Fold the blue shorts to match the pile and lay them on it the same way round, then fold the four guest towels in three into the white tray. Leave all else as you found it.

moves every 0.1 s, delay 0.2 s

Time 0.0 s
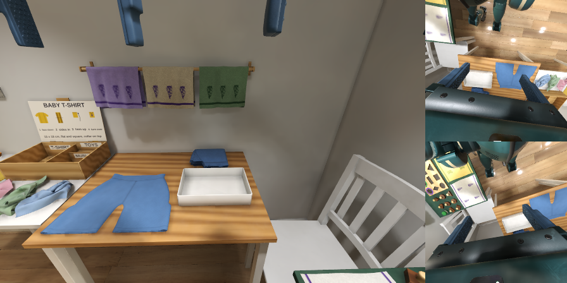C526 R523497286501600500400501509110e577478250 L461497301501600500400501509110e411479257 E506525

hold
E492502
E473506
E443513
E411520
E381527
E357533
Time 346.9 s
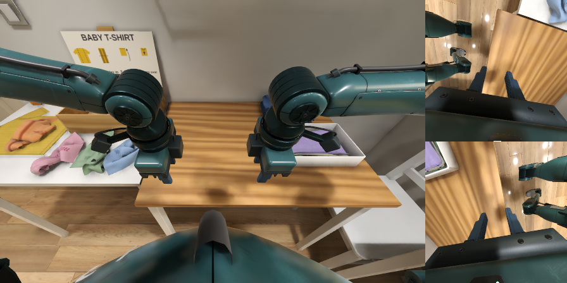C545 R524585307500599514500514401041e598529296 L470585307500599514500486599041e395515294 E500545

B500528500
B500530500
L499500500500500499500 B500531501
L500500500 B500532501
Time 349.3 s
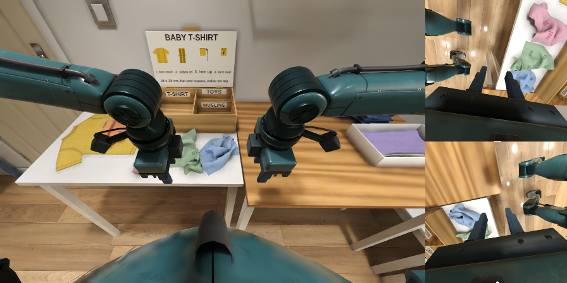C545 R524585307500599514500514401041e597529296 L470586307500599514500486599041e394515294 E500545

B500538500
B500537501
B500536501
B500535500
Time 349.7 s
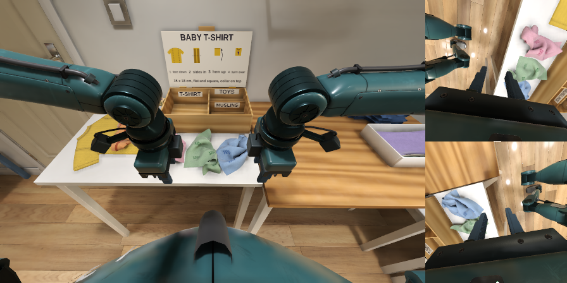C545 R524585307500599514500514401041e597529296 L470586307500599514500486599041e394515294 E500545

B500535500
B500533500
B500531500
B500529500
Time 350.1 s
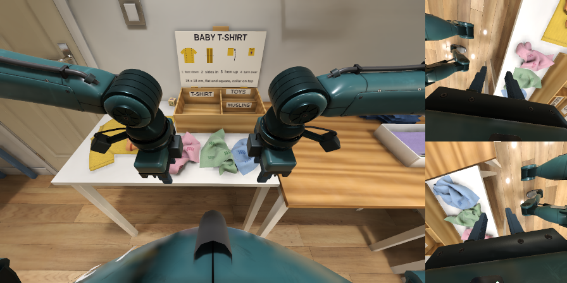C545 R524585307500599514500514401041e597529296 L470586307500599514500486599041e394515294 E500545

B500527500
B500526501
B500525501
B500522500
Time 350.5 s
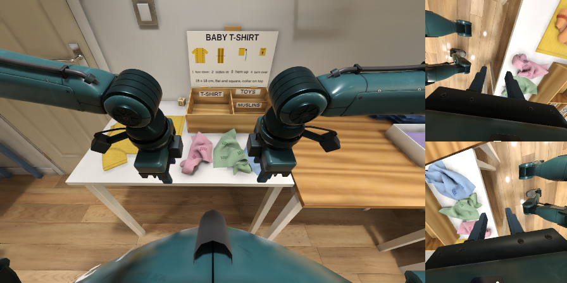C545 R524585307500599514500514401041e598529296 L470586307500599514500486599041e394515294 E500545

B500520500
B500518500
B500516500
B500514500
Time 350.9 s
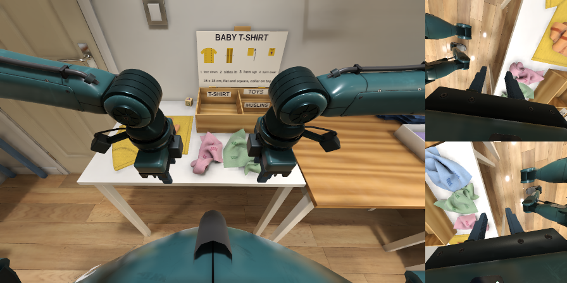C545 R524585307500599514500514401041e598529296 L470586307500599514500486599041e395515294 E500545

B500512500
B500510500
B500508500
B500506500
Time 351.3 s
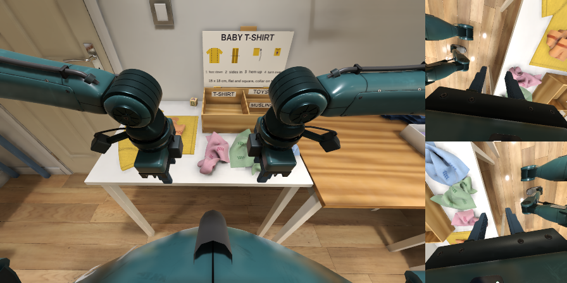C545 R524585307500599514500514401041e599529296 L470586307500599514500486599041e395515294 E500545

hold
B500502500
B502504500
B506509500
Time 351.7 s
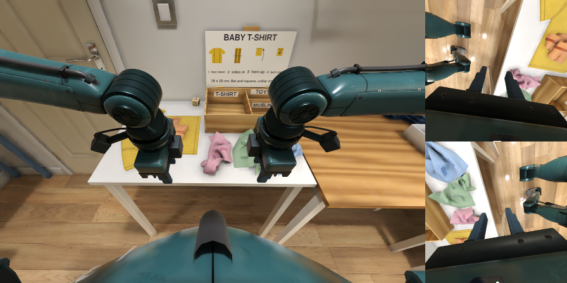C545 R524585307500599514500514401041e599529296 L470586307500599514500486599041e396515294 E500545

B511515500
B515521500
B518526500
B521530500
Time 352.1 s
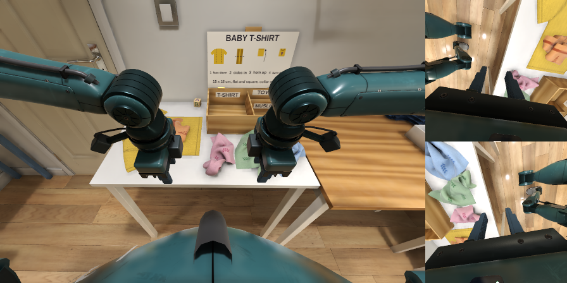C545 R524585307500599514500514401041e598529297 L470585307500599514500486599041e395515295 E500545

B523533500
B524536500
B525537500
B526537500
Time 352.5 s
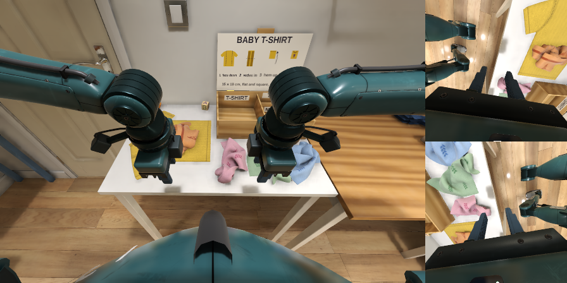C545 R524585307500599514500514401041e597529297 L470586307500599514500486599041e394515295 E500545

B525536500
B524535500
L500500499 B522532500
B520529500
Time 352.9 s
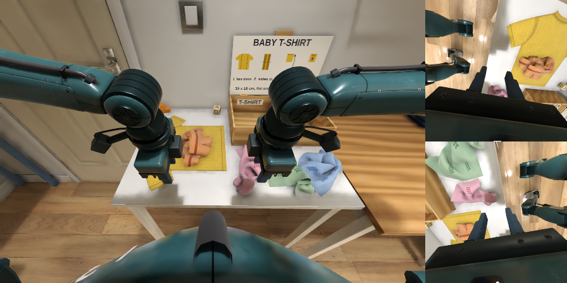C546 R524585307500599514500514401041e597529297 L470586307500599514500486599041e394515295 E500545

B517525501
B514520501
B510514500
B505508499
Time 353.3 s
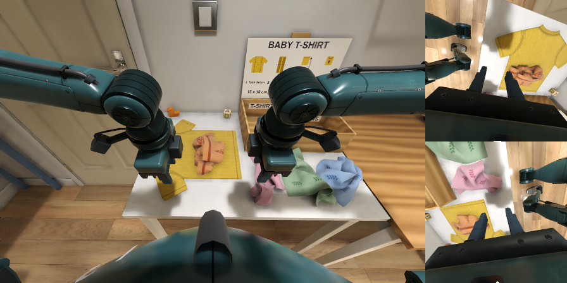C545 R524585307500599514500514401041e598529297 L470586307500599514500486599041e395515294 E500545

hold
hold
hold
hold
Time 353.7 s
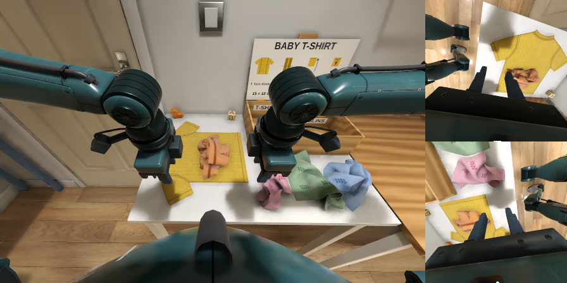C545 R524585307500599514500514401041e599529296 L470586307500599514500486599041e396516294 E500545

hold
hold
L500501510504506498497
L500502520509512496500
L500503525511515495500
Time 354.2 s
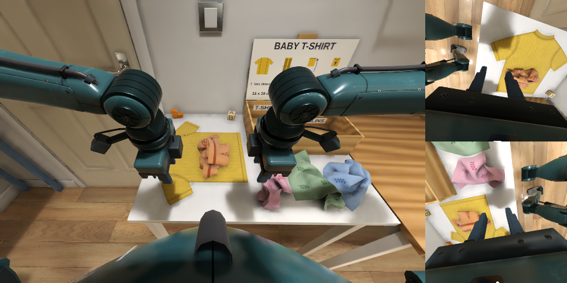C545 R524585307500599514500514401041e599529296 L470586307501599514500486599041e395516293 E500545

L500503525512515495500
L501503524512515496500
L501504523511515496500
L502504523511515495497
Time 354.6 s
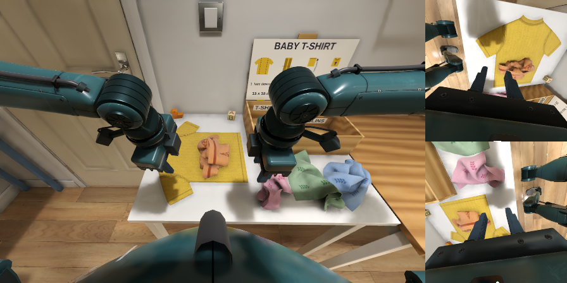C545 R524585307500599514500514401041e599529296 L470587318512595528519470593038e389521291 E500545

L502505523511515495500
L502505523511515495500e490509492
L503505522511515495500
L503504521512515495500
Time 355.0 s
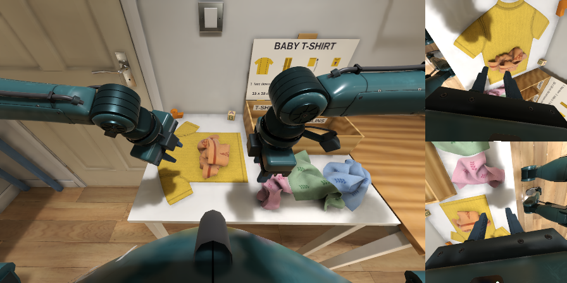C545 R524585307500599514500514401041e599529296 L470589327525589539536454581035e384525287 E500545

L503505520512515495497
L503506520511515495500
L503506520510515495500
L504507519508515493500
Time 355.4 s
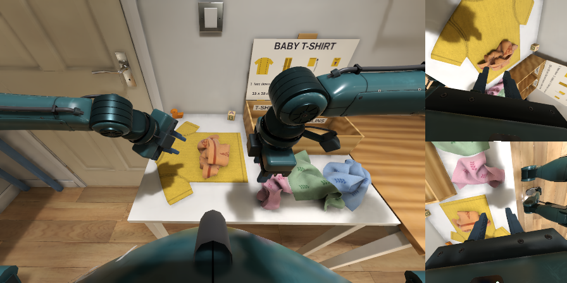C545 R524585307500599514500514401041e599529296 L472591336540579546549439562032e381530284 E500545

L505508518506515491500
L505509518504515491500
L504509518504514491497
L505509518505513492500e503523505
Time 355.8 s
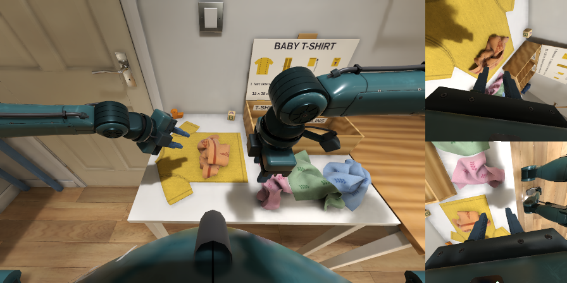C545 R524585307500599514500514401041e599529296 L473594344558569543553428544032e380534284 E500545

L506510518505513492500e501540502
L506511518504514492500
L506511517505515491500
L507511515505516490500
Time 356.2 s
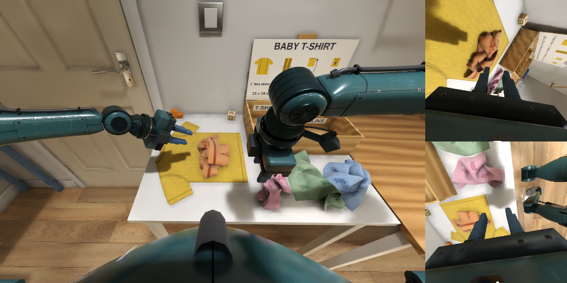C545 R524585307500599514500514401041e599529296 L476599352573559534551420530029e381547286 E500545

L508511513505516490497
L508510510505516490500
L508508507506515490500e525538505
L508508504505512492500e523535501
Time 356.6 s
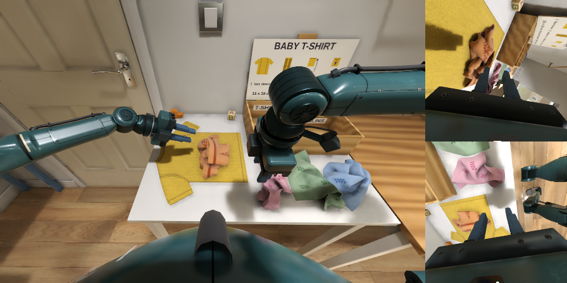C545 R524585307500599514500514401041e599529296 L479603358587546519544411514026e388565288 E500545

L508509502e517523501
L510508502e511512502
L511507501e509508502
L513508501e510510501
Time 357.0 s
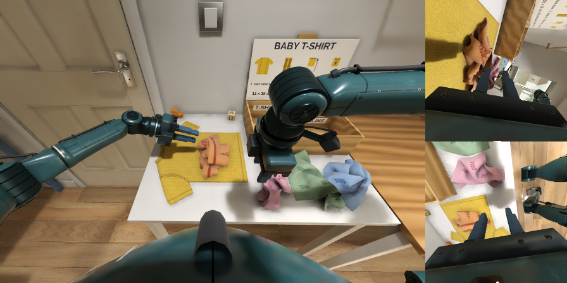C545 R524585307500599514500514401041e599529296 L482607359592537509537407504026e396575289 E500545

L514506501e512511501
L511505501e510509500
hold
hold
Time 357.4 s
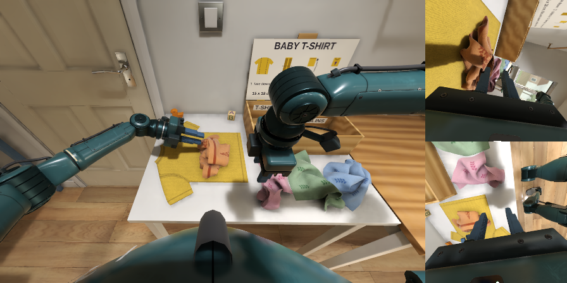C545 R524585307500599514500514401041e599529296 L487610360592537509537407504026e400579289 E500545

hold
L505501500
L509503501
L512505501
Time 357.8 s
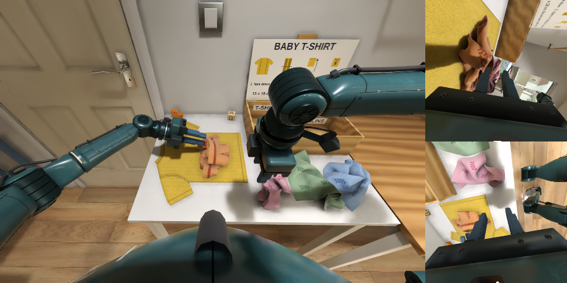C545 R524585307500599514500514401041e599529296 L488610360592538509537407504026e401580290 E500545

L512505501
L514505501
L514505502
L513505501
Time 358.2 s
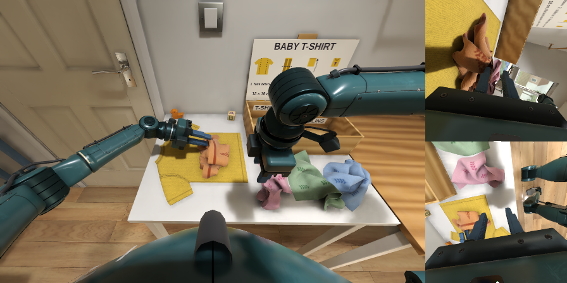C545 R524585307500599514500514401041e599529296 L494612360592538509537407504026e405581291 E500545

L510504501
hold
hold
L500500500
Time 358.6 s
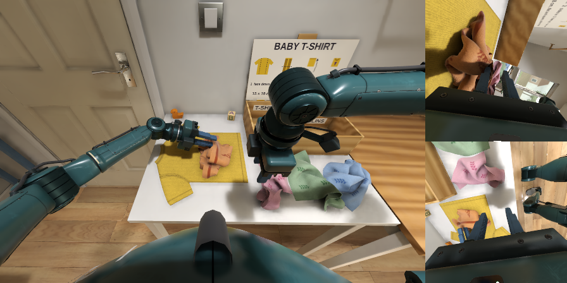C545 R524585307500599514500514401041e599529296 L498614361592538509537407504026e408582292 E500545

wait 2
L500499502
L500497504
L500497505
L501498504
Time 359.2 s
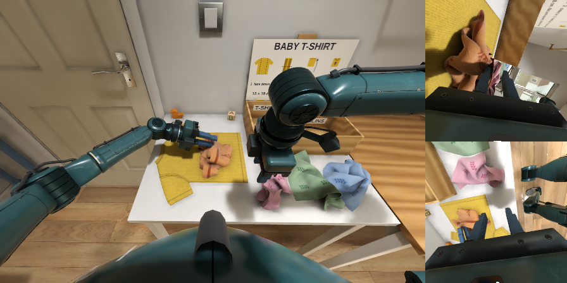C545 R524585307500599514500514401041e599529296 L498614361592538509537407504026e409582293 E500545

L503500503
L506501502
L509503501
L510504501
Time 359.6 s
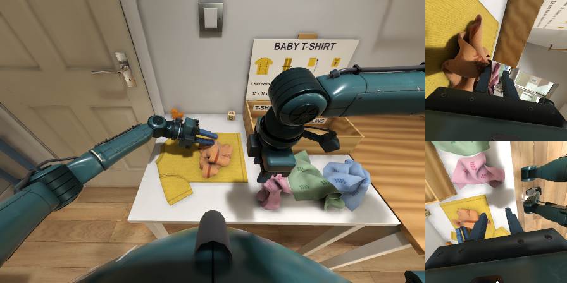C545 R524585307500599514500514401041e599529296 L499613363592538509537407504026e411582294 E500545

L507503500
hold
hold
L500500500
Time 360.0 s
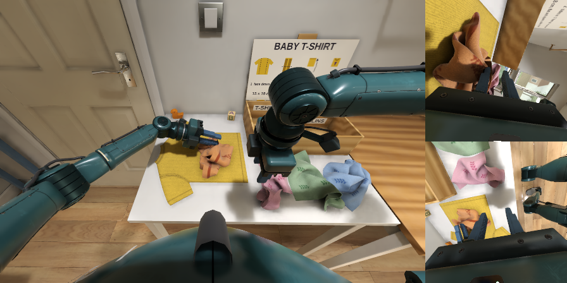C545 R524585307500599514500514401041e599529296 L502614363592538509537407504026e413582294 E500545

hold
L500499501499500504500
L499498501499500509500e495483509
L499497502499500512500
L499498502499500513500
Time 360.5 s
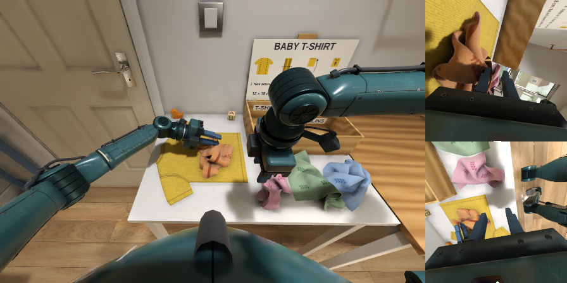C545 R524585307500599514500514401041e599529296 L502614363591541509541409504026e412579296 E500545

L499499501499500515500
L499501500498500516503
L500501500498500517500
L501501501498500517500
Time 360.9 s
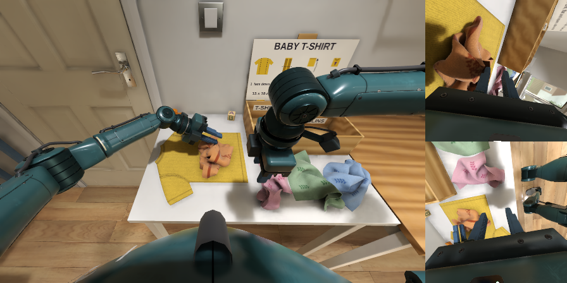C545 R524585307500599514500514401041e599529296 L502614364581559508558419506026e412570301 E500545

L501501501499500517500
L501502501499500518500
L501502500498500517500e519477512
L502501501498500517500
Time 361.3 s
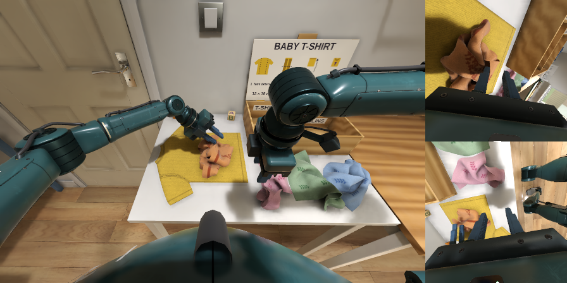C545 R524585307500599514500514401041e599529296 L502614364564577506576436507029e417561306 E500545

L503501501498500517500
L503501501499500517500
L502501500499500511500
hold
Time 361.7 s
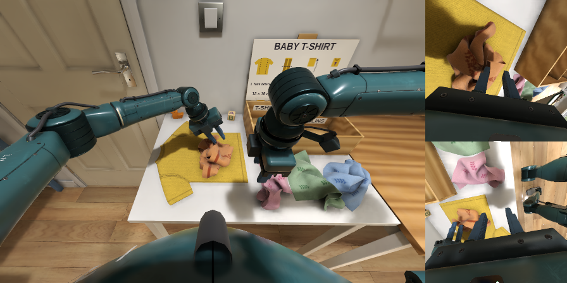C545 R524585307500599514500514401041e599529296 L503615364543590504590457509029e428554310 E500545

hold
hold
hold
L498500500500502504500
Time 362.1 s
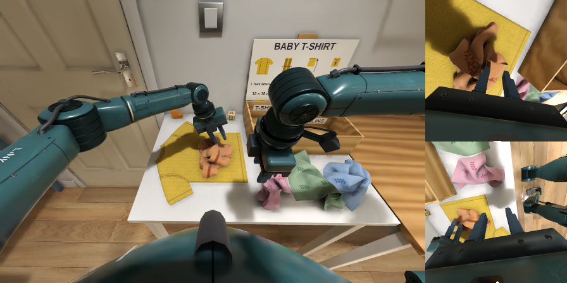C545 R524585307500599514500514401041e599529296 L503615364537593503592463509029e429553310 E500545

L496501500500504508500
L496501500500505509500
L497501500499504509500
L497502501500503508500
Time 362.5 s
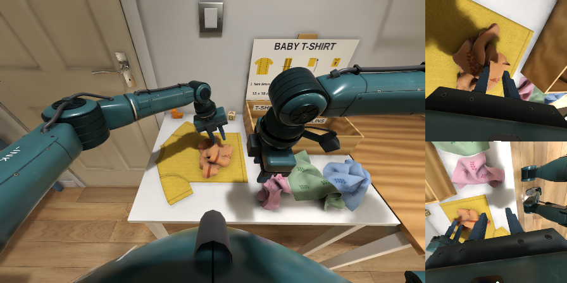C545 R524585307500599514500514401041e599529296 L502615364529596502595471505029e433551311 E500545

L499504500500503506497
L499508500500502505500
L500511500500501505500
L501513500500501505500
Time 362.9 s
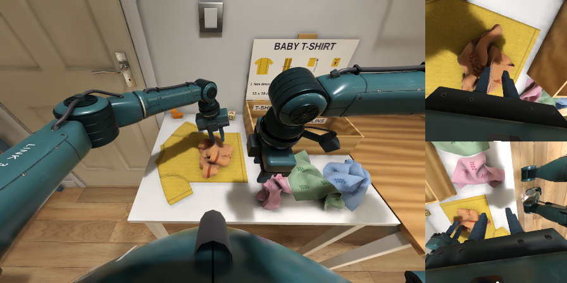C545 R524585307500599514500514401041e599529296 L501617364520598500598480501026e438551311 E500545

L502513500500502504500
L501509500500501503500
hold
hold
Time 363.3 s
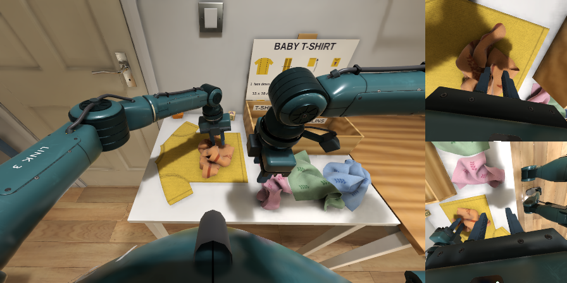C545 R524585307500599514500514401041e599529296 L502621364514599500599486500026e443553311 E500545

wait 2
L498497500500500499503
L497494499500500498506
L496494499500500497500
L496496500500500497503
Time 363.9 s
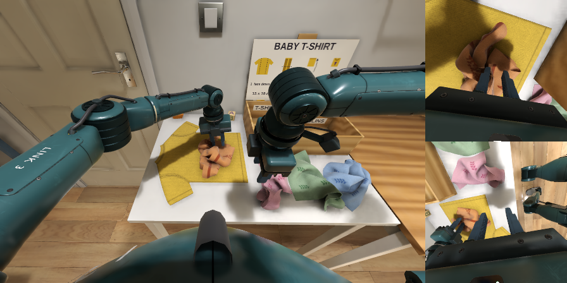C545 R524585307500599514500514401041e599529296 L501621364515599500599485500032e441552311 E500545

L496498500
L496499500500500498503
L496500500500500497500
L496501500
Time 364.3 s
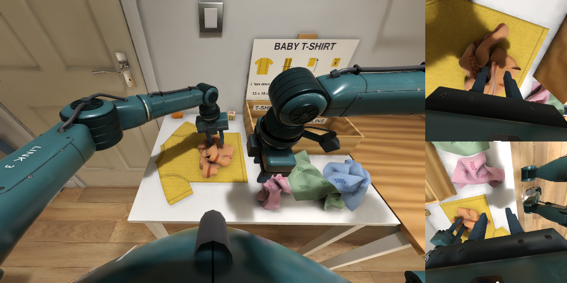C545 R524585307500599514500514401041e599529296 L500619364518598500598482500038e437552311 E500545

hold
L499500499500500499500
Le499497501
hold
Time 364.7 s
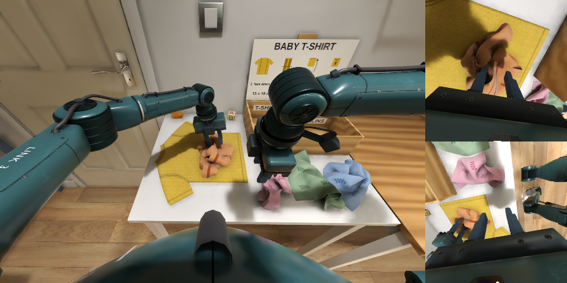C545 R524585307500599514500514401041e599529296 L498620364520598500598480500038e435553311 E500545

hold
L500501502500500496496
L500501503500500492492
L499503503500500491500
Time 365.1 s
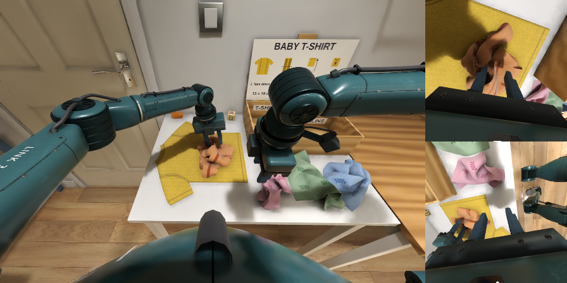C545 R524585307500599514500514401041e599529296 L498619364522598500598478500036e434553311 E500545

L501503502500500491497
L501504502500500491500
L502506501500500492497
L502508501500500493500
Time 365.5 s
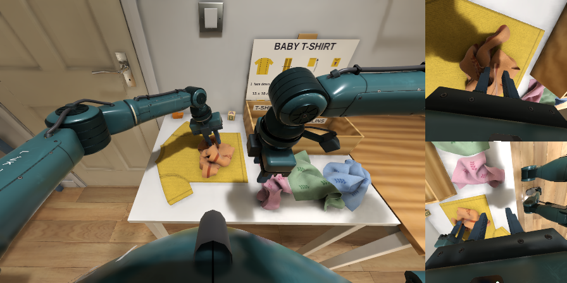C545 R524585307500599514500514401041e599529296 L498621365534594500594466500027e430556310 E500545

L503509500500500493500
hold
hold
hold
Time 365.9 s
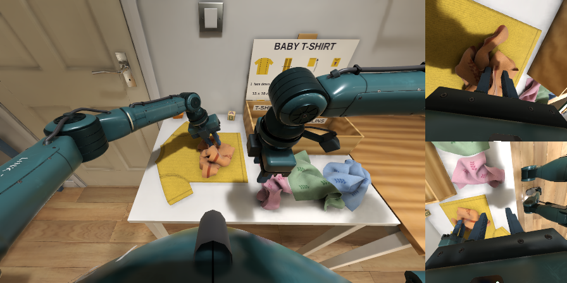C545 R524585307500599514500514401041e599529296 L499624365543590500590457500024e428560308 E500545

hold
L500502499500500503497
L500504498500500506496e507493503
L500504497500500508500
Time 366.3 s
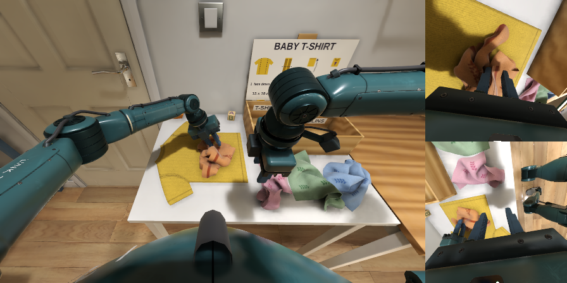C545 R524585307500599514500514401041e599529296 L499624365542591500591458500023e428560308 E500545

L499503498500500508493
L498503499500500506500
L498503499500500502496
L497502500
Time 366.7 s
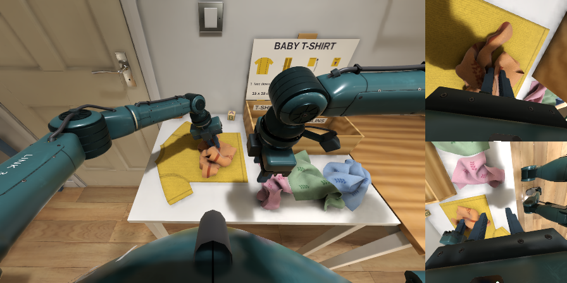C545 R524585307500599514500514401041e599529296 L499625364533594500594467500013e431557310 E500545

L496501500500500500495
L497501500
L497501500
hold
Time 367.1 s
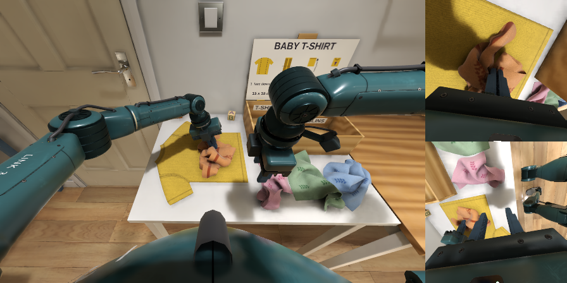C545 R524585307500599514500514401041e599529296 L498626364533595500595467499002e431557309 E500545

hold
hold
hold
hold
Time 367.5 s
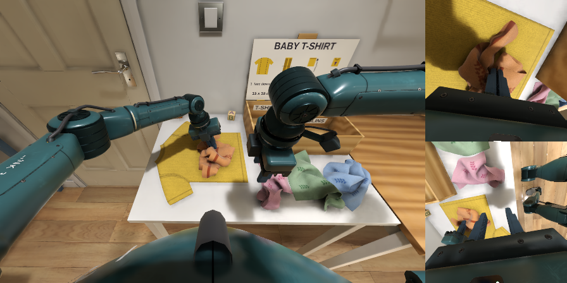C545 R524585307500599514500514401041e599529296 L497626364533595500595467500002e430557309 E500545

L500493499
L500485499500499500500
L500479499500498500500
L500477498
L500476497499498500500
L500476497
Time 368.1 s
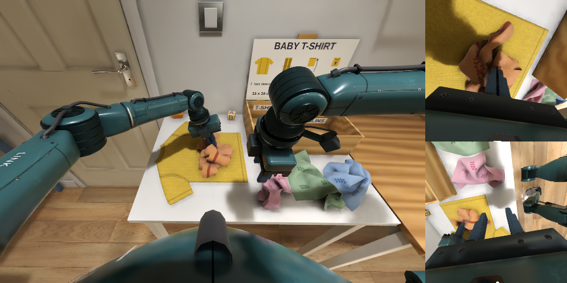C545 R524585307500599514500514401041e599529296 L497620364533595501595467501002e428554310 E500545

L500474497500495499500e491483501
L500472497500493499500
L500470497500491499500
L501469496500491499500
